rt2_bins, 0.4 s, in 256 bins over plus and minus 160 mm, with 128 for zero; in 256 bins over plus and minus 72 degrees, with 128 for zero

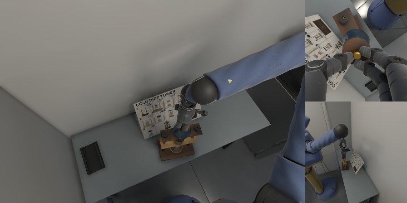R 525 -213 471, -3 1 -100, -61 80 2, 4, tips 0 -16 176, 15 16 178, -15 6 176. Base. Camera 322 87 1342, 39 -25 -89, -56 -83 -1

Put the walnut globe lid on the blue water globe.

0 128 127 124 129 129 128 255 128 128 128 128 128 128 128 128 128 128 128 128
